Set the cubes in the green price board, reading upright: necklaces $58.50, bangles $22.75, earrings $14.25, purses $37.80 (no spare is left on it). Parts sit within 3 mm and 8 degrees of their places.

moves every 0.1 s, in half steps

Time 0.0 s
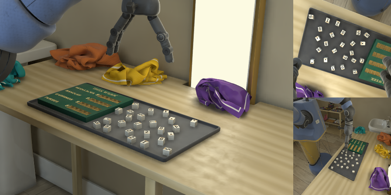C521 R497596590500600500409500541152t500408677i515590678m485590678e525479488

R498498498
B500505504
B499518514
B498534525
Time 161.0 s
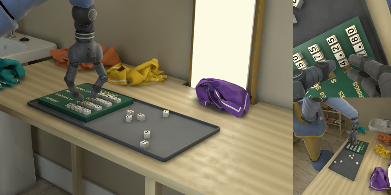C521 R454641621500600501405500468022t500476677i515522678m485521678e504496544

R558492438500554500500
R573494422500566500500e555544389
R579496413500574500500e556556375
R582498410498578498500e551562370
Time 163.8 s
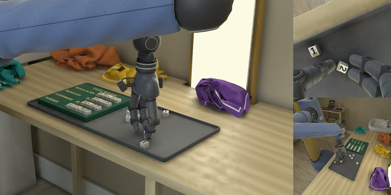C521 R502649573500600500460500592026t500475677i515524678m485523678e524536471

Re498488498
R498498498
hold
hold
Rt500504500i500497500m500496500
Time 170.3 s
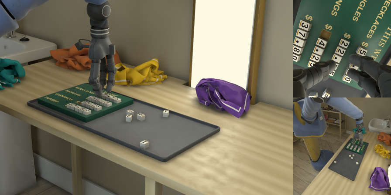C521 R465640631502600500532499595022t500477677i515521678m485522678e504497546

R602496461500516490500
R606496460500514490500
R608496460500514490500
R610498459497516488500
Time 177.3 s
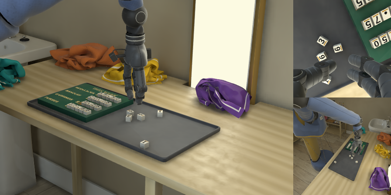C521 R497640617503600503476498597021t500477677i515521678m485521678e512500520

R580504480497588503500
R572508482497580503500
R560510485498566502500
R544510488500550502500
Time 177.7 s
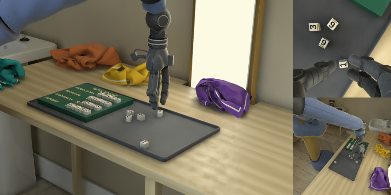C521 R512642613501600500532500595021t500477677i515521678m485521678e517507515

R531508491500536502500
R517504494500520500500
hold
hold
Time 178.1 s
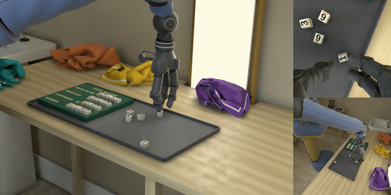C521 R515644613500600500544500590021t500477677i515521678m485521678e518510513

hold
hold
R498504500t500498500i500502500m500502500
R498512500
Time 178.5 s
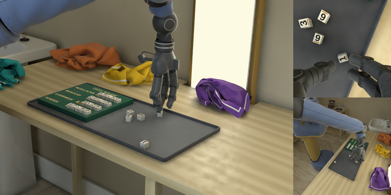C521 R515644613500600500543500590022t500477677i515522678m485521678e518510513

R498516500
R498516498m500501500
R496512499
R496508499
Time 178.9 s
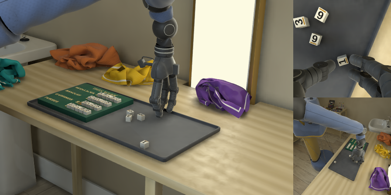C521 R515648613500600500543500590025t500475677i515523678m485523678e519512515

hold
hold
hold
Rt500505500i500496500m500496500
hold
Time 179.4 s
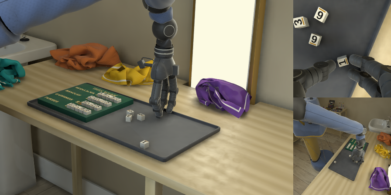C521 R515649613500600500543500590022t500477677i515522678m485522678e519512515

Rt500505500i500496500m500496500
Rt500505500i500496500m500496500
Rt500504500i500496500m500496500
Ri500495500m500496500
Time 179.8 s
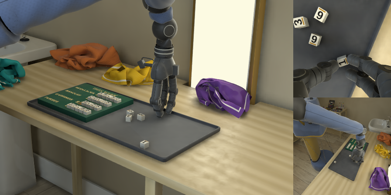C521 R515649613500600500543500590013t500482677i515519678m485517678e519512515

Rt500502499i500499499m500500499
Ri500499499m500501500
R498496498
R498492498t500503499i500496499m500499500
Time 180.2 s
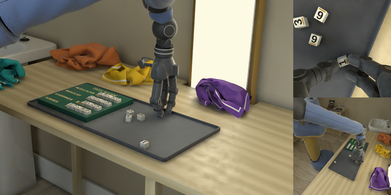C521 R515649613500600500543500590013t500482676i515519678m485517678e519512515

R498484498
R498474498
R490468502500490500500
R474466504500476500500
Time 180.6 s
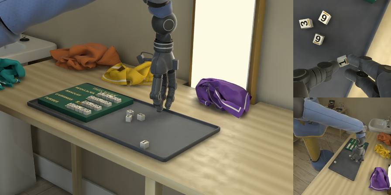C521 R514644613500600500538500592012t500483676i515519678m485516677e518510514

R457472508498458500500
R439478511498440500500e487478525
R426486516500426500500
R418492518500416500500
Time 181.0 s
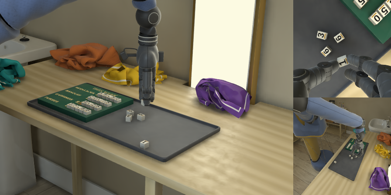C521 R501640616500600500492500600012t500483676i515519678m485516677e515504519

R416494517500412500500
R414496517500410500500
R416496517500412502500
R414496517500412502500
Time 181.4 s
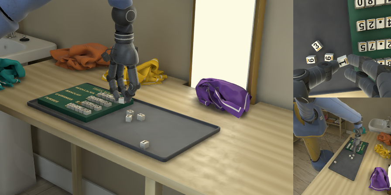C521 R482640620501600500431501572012t500483676i515519678m485516677e508496529

R414496519500412502500
R414496519500410502500e472480551
R414498517500410502500e491508543
R414498517500412502500e495516542
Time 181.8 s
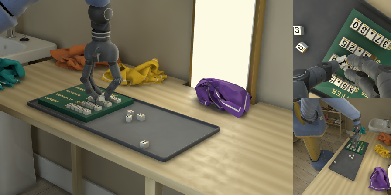C521 R464640624500600500401500513012t500483676i515519678m485516677e502491541

R419500514500418502500e501526541
R429500514500426500500e497520542
R443502511500440500500e496516536
R455502510500456502500e505524523
